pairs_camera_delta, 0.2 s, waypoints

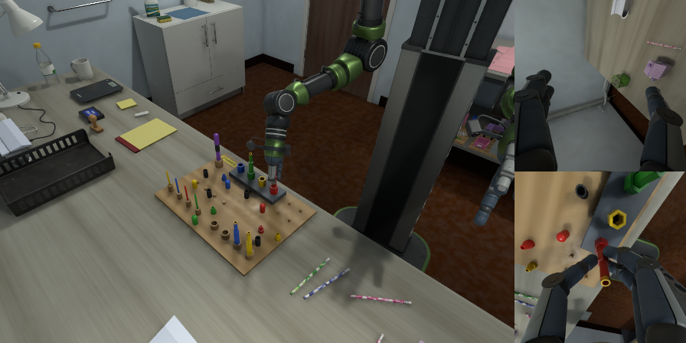R 53 20 1021, 2 74 67, 22 -66 72, 6, tips 0 -11 146, 12 12 147, -12 11 147. L 369 51 505, -51 84 -19, 31 39 87, 126, tips 0 75 145, 12 -74 147, -12 -74 147. Base. Camera 775, -1 -76 -65

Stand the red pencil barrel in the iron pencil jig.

R: position x=-1 y=+0 z=+1 grip=+7 thumb thumb_x=+0 thumb_y=-4 thumb_z=+0 index index_x=+0 index_y=+5 index_z=+0 middle middle_x=+0 middle_y=+5 middle_z=+0 | L: position x=+0 y=+0 z=+0 | base forward=+0 left=+0 turn_left=+0.0
